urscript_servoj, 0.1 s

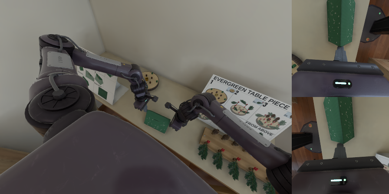R joints 65 3 -90 79 -72 -18 58, 394 116 83, -4 20 -98, 98 21 0, 0. L joints 76 78 -108 116 -54 -8 45, 355 293 84, 4 -20 -98, -98 -21 0, 0. Torso joints 818. Base. Camera 108 53 719, 42 40 -82, 69 -72 0
servoj([1.1406, 0.0544, -1.5707, 1.3797, -1.2639, -0.3164, 1.0148]) # right
rq_move(255) # right
servoj([1.3310, 1.3614, -1.8840, 2.0317, -0.9355, -0.1382, 0.7928]) # left
rq_move(255) # left
set_torso([0.818])
set_base([0.000, 0.000, 0.0000])

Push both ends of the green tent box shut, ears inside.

servoj([1.1396, 0.0532, -1.5695, 1.3819, -1.2647, -0.3180, 1.0166]) # right
servoj([1.3295, 1.3610, -1.8825, 2.0326, -0.9357, -0.1391, 0.7944]) # left
set_base([0.000, 0.000, -0.0001])
